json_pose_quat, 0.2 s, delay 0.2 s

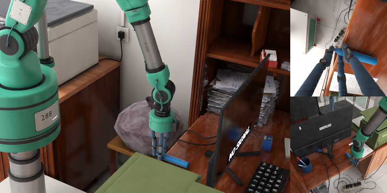R 601 170 21, 0 0 -100, 50 86 0, 30. Camera 1249 -1188 1092, -42 78 -47, 87 49 4
{"arm": {"position": [0.601, 0.170, 0.021], "rotation": [0.002, -0.261, -0.965, -0.001], "gripper": 0.030}}

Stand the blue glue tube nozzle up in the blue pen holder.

{"arm": {"position": [0.606, 0.186, 0.096], "rotation": [0.068, -0.343, -0.934, -0.069], "gripper": 0.000}}
